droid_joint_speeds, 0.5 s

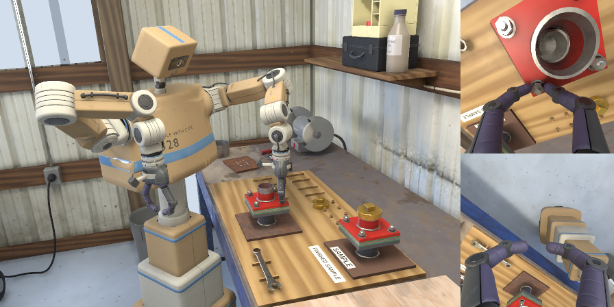R joints 136 47 -121 131 -74 26 -10, 301 -304 242, 0 1 -100, -100 0 0, 24, tips 0 -21 130, 0 20 130. L joints 107 11 -117 89 -67 17 105, 417 146 135, 0 0 -100, -46 89 0, 18, tips 0 18 145, 0 -17 145. Torso joints 580. Base. Camera 1109 -952 740, -61 73 -32, 78 62 -7

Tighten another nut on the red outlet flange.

[0.00, 0.00, 0.00, 0.00, 0.00, 0.00, 0.00, 0.81, 0.000, 0.000, 0.000, 0.000, 0.000, 0.000, -0.08, 0.02, 0.12, -0.07, -0.13, -0.06, 0.60, 0.87, 0.000, -0.003, -0.001, 0.000, 0.000, 0.000, 0.000, 0.000, 0.000, 0.000]
